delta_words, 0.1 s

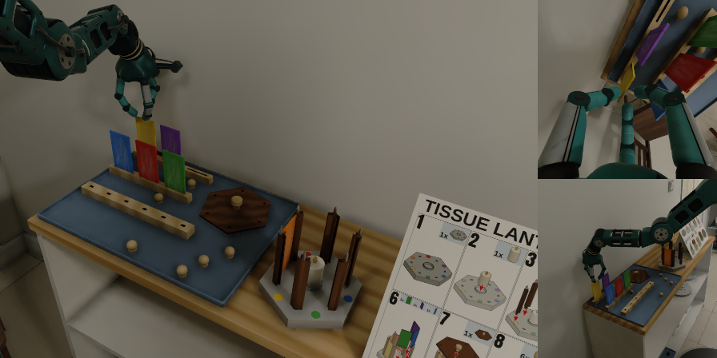R -274 516 999, 1 100 2, -46 3 -89, 23, tips 0 -20 152, 18 10 152, -17 10 152. Base. Camera 668, 4 57 82, 100 -8 0

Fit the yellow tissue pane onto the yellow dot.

R down 7 close 1t500500500i499499500m500500500 B500500500
